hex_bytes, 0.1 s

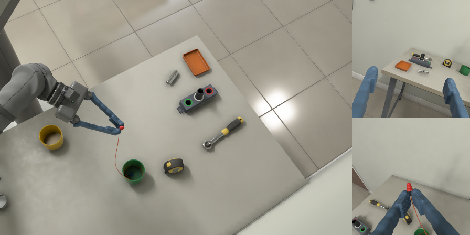R -54 1062 415, 85 41 -32, -35 0 -94, 3. L -40 1345 1144, 70 7 -71, -71 -11 -70, 124. Camera 1495, 9 92 39, 99 -10 0

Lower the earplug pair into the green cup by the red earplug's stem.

7C57808847D97DE7AAFFF800800800800800800000
